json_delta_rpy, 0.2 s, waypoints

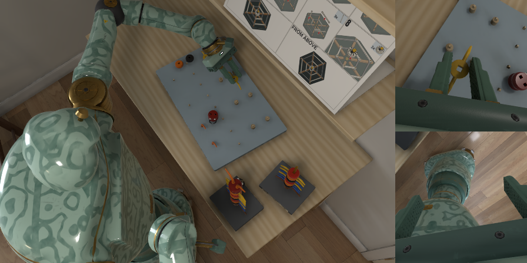R 281 -159 293, 0 0 -100, 0 -100 0, 110. L 477 407 113, 46 -53 -71, -76 -65 -1, 25. Base. Camera 399 -243 1187, -6 40 -92, 99 -10 -11

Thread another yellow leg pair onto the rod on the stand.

{"right": {"position": {"x": 0.0, "y": -0.2, "z": 0.1}, "rotation": {"roll": 0.1, "pitch": -0.1, "yaw": 0.0}}, "left": {"position": {"x": -0.8, "y": -59.1, "z": 24.9}, "rotation": {"roll": -1.2, "pitch": -0.5, "yaw": -0.6}, "grip": 0.13}, "base": {"forward": 0.1, "left": -0.8, "turn_left": 0.0}}
